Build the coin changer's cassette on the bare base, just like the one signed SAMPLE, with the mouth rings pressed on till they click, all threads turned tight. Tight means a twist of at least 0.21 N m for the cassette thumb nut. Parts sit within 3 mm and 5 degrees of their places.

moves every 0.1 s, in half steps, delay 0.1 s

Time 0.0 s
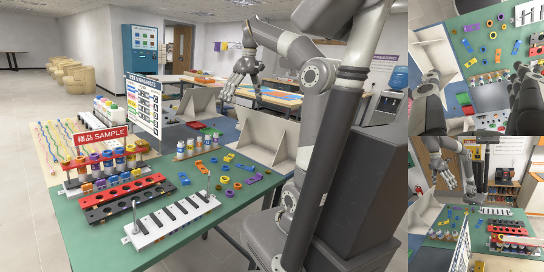C522 R547546490500600500408500460152t500408676i530590678m500590678r470590678e584511405

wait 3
Re502490496
R500502500e503482493
Re502478492
Re502476492
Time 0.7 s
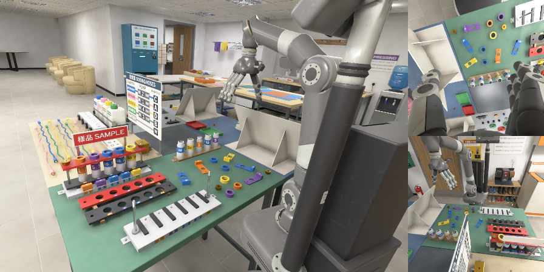C522 R547546490500600500408500460152t500408676i530590678m500590678r470590678e585509405

Re503474491
Re503470491
Re502466489
Re502462489
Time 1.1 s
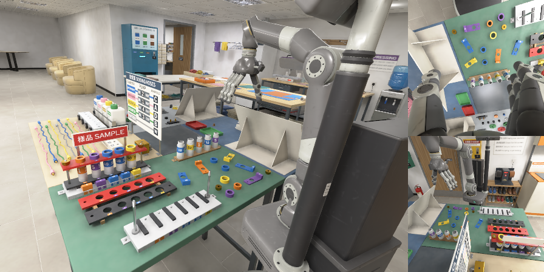C522 R547546490500600500408500460152t500408676i530590678m500590678r470590678e585504403

Re502460489
Re503458491
Re503458491
Re502458492
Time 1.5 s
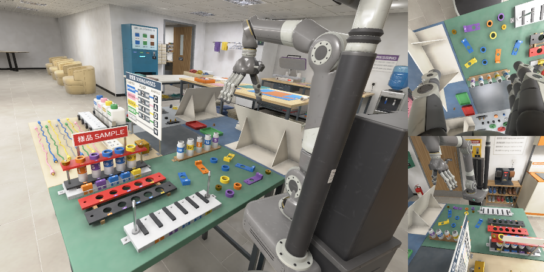C522 R547546490500600500408500460152t500408676i530590678m500590678r470590678e585495401

Re503458493
Re503458493
Re501458494
Re501458494
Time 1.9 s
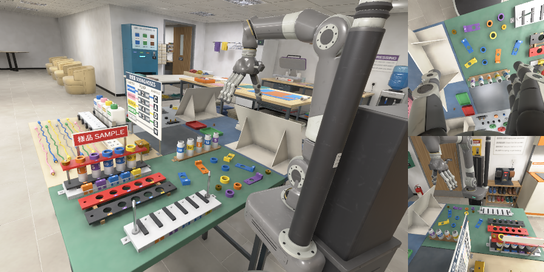C522 R547546490500600500408500460152t500408676i530590678m500590678r470590678e586483400

Re501458497
Re501458497
Re502458499
Re500460500
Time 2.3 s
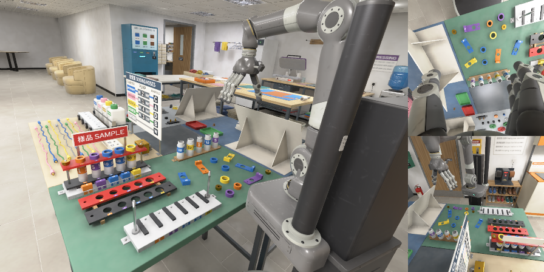C522 R547546490500600500408500460152t500408676i530590678m500590678r470590678e586476399

Re500464500
Re500470500
R500498500e500474500
Re500478500
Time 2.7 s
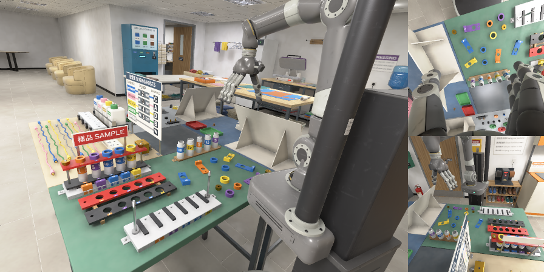C522 R547546490500600500408500460152t500408676i530590678m500590678r470590678e586468400

Re500480500
hold
R500498500e500490500
Re500492500
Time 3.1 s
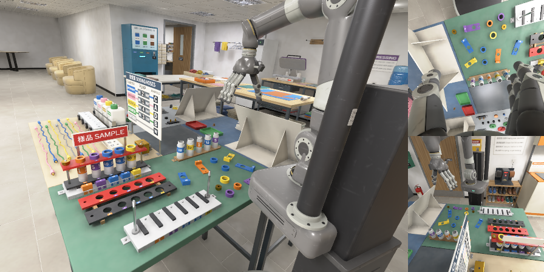C522 R547546490500600500408500460152t500408676i530590678m500590678r470590678e586464400

hold
hold
hold
B497500499
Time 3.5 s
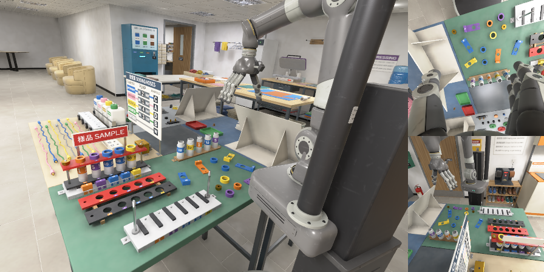C522 R547546490500600500408500460152t500408676i530590678m500590678r470590678e586463400

B486500494
B471500486
B461501481
B460501481
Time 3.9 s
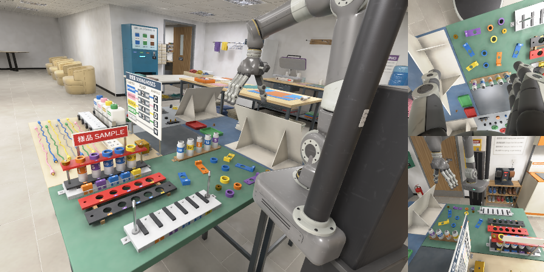C522 R553546483500600500407500463152t500408676i530590678m500590678r470590678e589463395

B469500487
B485500494
hold
hold
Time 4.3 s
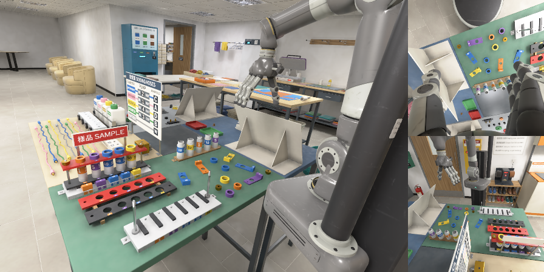C522 R561546475500600500406500466152t500408676i530590678m500590678r470590678e594463382

hold
hold
R500500500i500502499r500502499
Ri500510495r500510495
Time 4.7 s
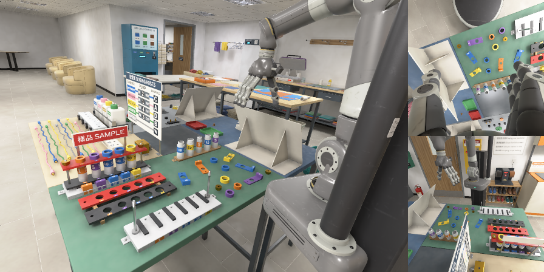C522 R561546475500600500406500466152t500408676i530590678m500590678r470590678e594463383

Ri500520490r500520490
Ri500523487r500523487
Ri500524484r500524484
hold
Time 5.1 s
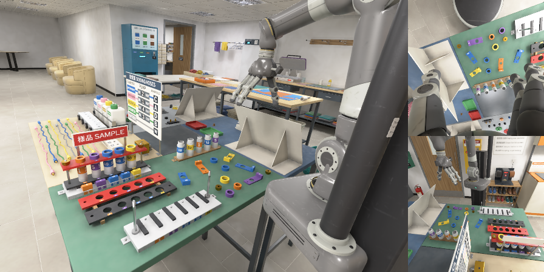C522 R561546475500600500406500466152t500407676i530611667m500590678r470612667e594463383

Ri500510492r500510492
hold
hold
R500498500t500508500m500493500
R500496500500502500500t500512500m500488500
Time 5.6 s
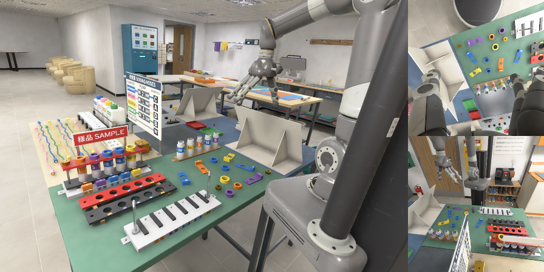C522 R561546475500600500406500466152t500408676i530625657m500590678r470625657e594463383

R503496501500504500500t500511500m500489500
R504496502500506500500t500509499m500490499
R505500504500508500500t500507499m500489499
R505506504500512500500t500507500m500489500
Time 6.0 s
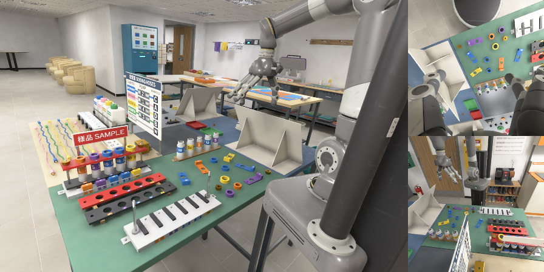C522 R561545475500600500405500469133t500420676i530625657m500576678r470625657e594463383

R505514504498514501500t500507500m500488500
R505520504499514503500t500507500m500488500
R506528506501516502500t500508500m500488500
R508532504500516500500t500508499m500488500
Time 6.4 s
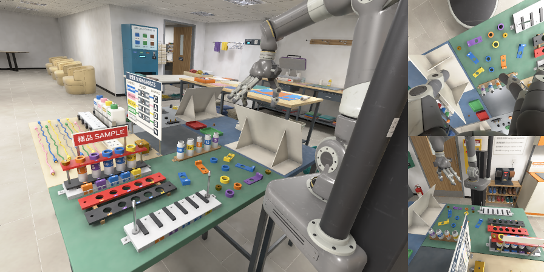C522 R562548476499600500402499479110t500428676i530625657m500561678r470625657e594463384

R508538504500516500500t500508499m500488500
R509542506500518500500t500509500m500488500
R509546506501518502500t500509500m500488500
R507546507501518502500t500510500m500488500
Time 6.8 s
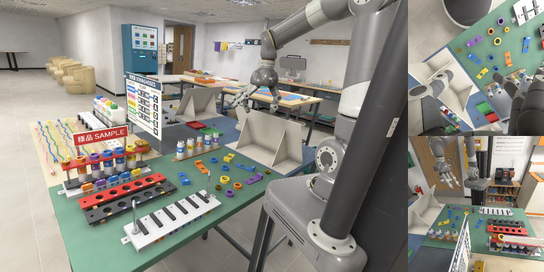C522 R564556477499600499400499492087t500437676i530625657m500547678r470625657e594463386

R508548504500518500500t500510500m500488500
R508548504501516502500t500510500m500488500
R508550504501516502500t500512500m500488500
R508548504501516502500t500512500m500495500
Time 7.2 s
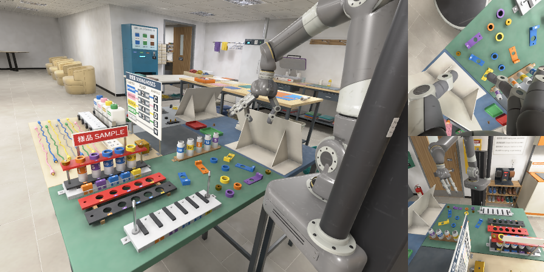C522 R566567478498600500400498506061t500448676i530625657m500533678r470625657e593464390

R506550506501514502500t500512500m500495500
R508550504502514499500t500512500m500496500
R507548503502516499500t500512500
R505548504501514502500t500512500
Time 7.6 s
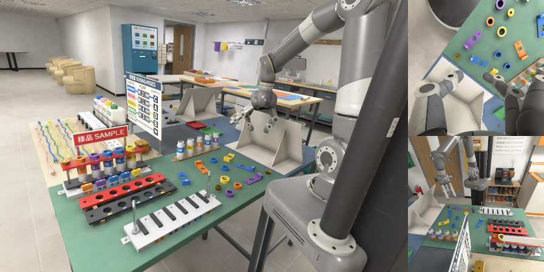C522 R567578480498600500402498518040t500462676i530625657m500525678r470625657e593465395

R506550506501514502500t500503499i500499501m500494498r500499501
R508550504501514502500t500509497i500496503m500484494r500496503
R507550503501514502500t500502500i500499500m500498500r500499500
R507550503501514502500t500509498i500499501m500492498r500499501
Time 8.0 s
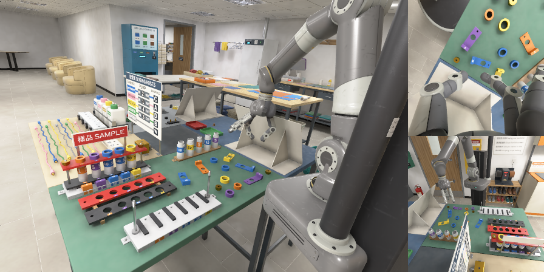C522 R568590481497600500404497529023t500471675i530624658m500517676r470624658e592466400

R506550506500514500500t500500501i500503498m500509503r500503498
R506548506502512499500t500501501m500508502
R505548504503512501500
R504544502501512502500
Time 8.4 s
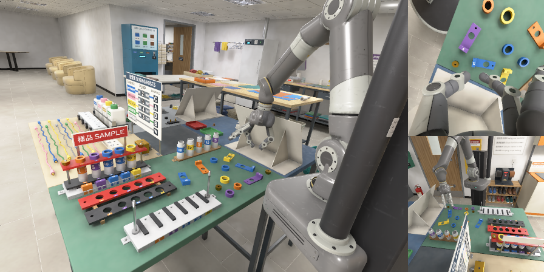C522 R570601482497600501408497539021t500475675i530624657m500519677r470624657e590469407

R507542503500512500500i500501499r500501499
R505538504500510500500
R504532502501508502500
R504528502503508501500i500502498r500502498
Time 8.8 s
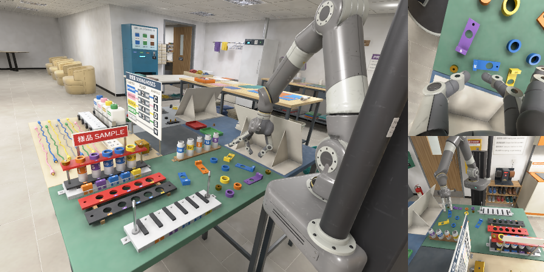C522 R571612483497600501412497548024t500475676i530623658m500523678r470623658e589472415

R504524502503506501500
R501522502500504500500
R502518499500504500500
R501514502
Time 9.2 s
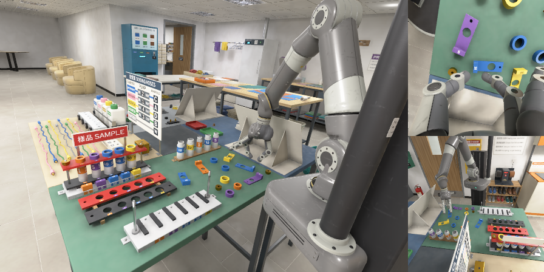C522 R572616483497600502414496552024t500475676i530623659m500523678r470623659e588474418

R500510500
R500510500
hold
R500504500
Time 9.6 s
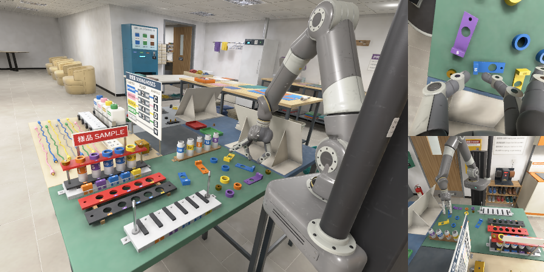C522 R572619483497600502415496552024t500475676i530623659m500523678r470623659e588475420

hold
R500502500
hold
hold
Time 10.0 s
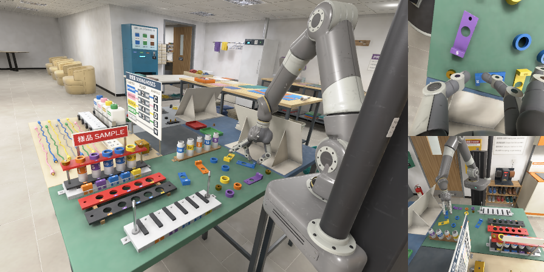C522 R572620483497600502415496552024t500475676i530623659m500523678r470623659e588475420

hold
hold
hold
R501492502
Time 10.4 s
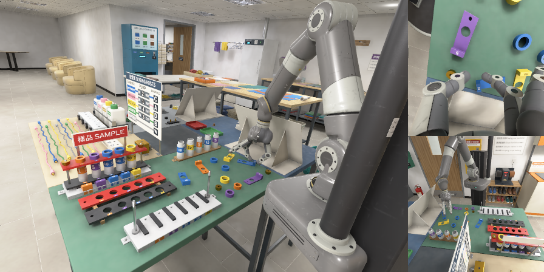C522 R572620483497600502415496552024t500475676i530623659m500523678r470623659e588475420

R503484508500498500500
R509482525500492500500
R516486542500486500500
R518498548500484500500
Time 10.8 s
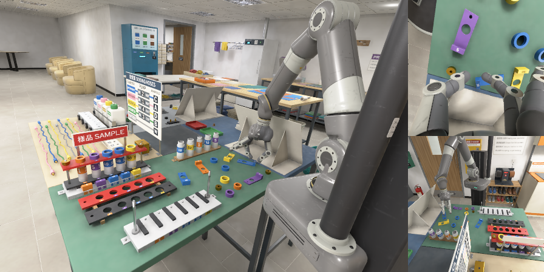C522 R573617486497600502414496550024t500475676i530623659m500523678r470623659e589475420

R515510545500486500500
R511516531500490500500
R507518517500494500500
R503512508
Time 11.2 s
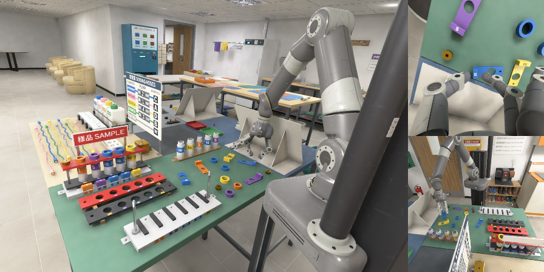C522 R576619495496600501409496540024t500475676i530623659m500523678r470623659e591479427

R499506503
R500502500
hold
R500500500
